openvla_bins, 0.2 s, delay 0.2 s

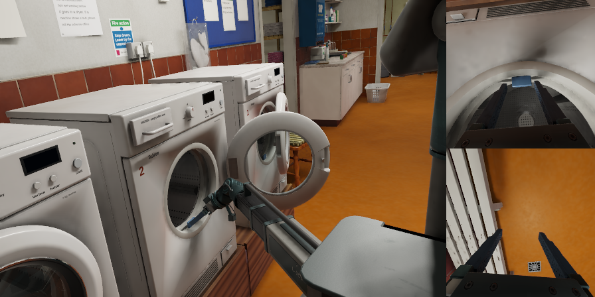R 996 343 1057, 10 95 31, -76 -13 63, 80. L -104 281 1335, -60 57 56, -48 31 -82, 59. Camera 1344, -10 -95 -31

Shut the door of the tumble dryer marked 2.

128 128 128 128 128 128 255 152 124 115 132 125 134 188
